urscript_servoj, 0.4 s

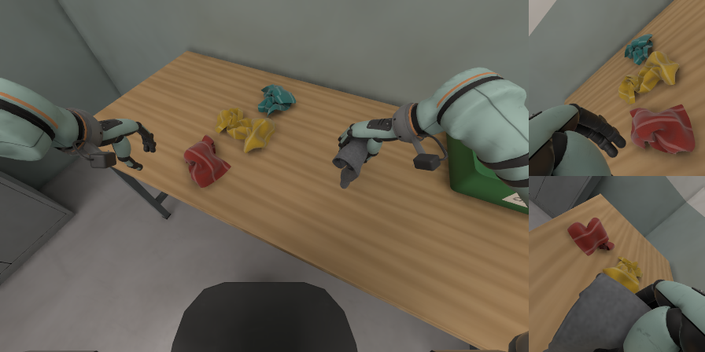R joints 40 64 -15 128 106 -94 36, 427 -197 187, 0 0 -100, 64 77 0, 20, tips 13 23 105, 17 56 106, 4 55 105. L joints -43 122 55 136 88 -59 82, 406 248 213, 0 0 -100, -99 17 0, 34, tips 13 -16 104, 18 -63 105, 3 -62 105. Torso joints 224. Base. Head 0 48. Camera 145 -2 535, 55 0 -83, 0 -100 0
servoj([0.7037, 1.1167, -0.2631, 2.2402, 1.8559, -1.6412, 0.6335]) # right
rq_move(191) # right
set_thumb([0.013, 0.023, 0.105]) # right
set_index([0.017, 0.056, 0.106]) # right
set_middle([0.004, 0.055, 0.105]) # right
servoj([-0.7464, 2.1275, 0.9574, 2.3660, 1.5279, -1.0236, 1.4307]) # left
rq_move(147) # left
set_thumb([0.013, -0.016, 0.104]) # left
set_index([0.018, -0.063, 0.105]) # left
set_middle([0.003, -0.062, 0.105]) # left
set_torso([0.224])
set_base([0.000, 0.000, 0.0000])
set_head([-0.0008, 0.8391])

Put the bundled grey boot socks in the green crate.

servoj([0.7056, 1.1160, -0.2647, 2.2395, 1.8557, -1.6420, 0.6343]) # right
rq_move(195) # right
set_thumb([0.013, 0.024, 0.105]) # right
set_index([0.017, 0.055, 0.105]) # right
servoj([-0.7471, 2.1272, 0.9570, 2.3649, 1.5278, -1.0222, 1.4289]) # left
set_middle([0.003, -0.063, 0.106]) # left
set_base([-0.044, -0.103, 0.0013])
set_head([-0.0019, 0.8389])
